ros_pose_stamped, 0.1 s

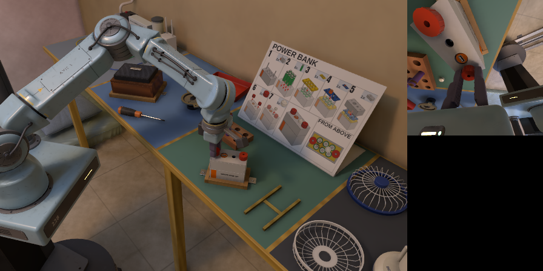R 576 193 103, 0 0 -100, -25 -97 0, 21. Base. Camera 706 -486 725, -18 76 -63, 97 23 0
pose: {position: {x: 0.5761, y: 0.1931, z: 0.1030}, orientation: {x: -0.992, y: 0.125, z: 0.001, w: 0.001}}
gripper: {position: 0.0212}
base: {forward: 0.0000, left: 0.0000, turn_left: 0.000}

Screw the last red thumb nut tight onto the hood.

pose: {position: {x: 0.5760, y: 0.1932, z: 0.1010}, orientation: {x: -0.992, y: 0.124, z: 0.001, w: 0.001}}
gripper: {position: 0.0313}
